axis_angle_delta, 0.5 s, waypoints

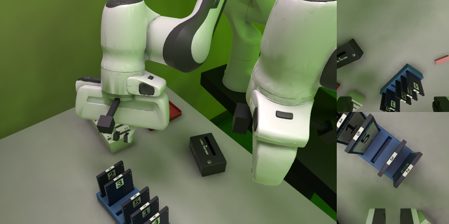R 695 -51 180, 24 27 -93, 75 -66 0, 14. L 531 179 276, 0 -6 -100, 65 76 -5, 80. Camera 839 413 684, -36 -64 -67, -87 49 0

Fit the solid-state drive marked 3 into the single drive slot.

right position: 2.5 4.1 -3.2; rotation: 0.10 -0.15 -0.98 35.4
left position: 0.0 0.0 0.0
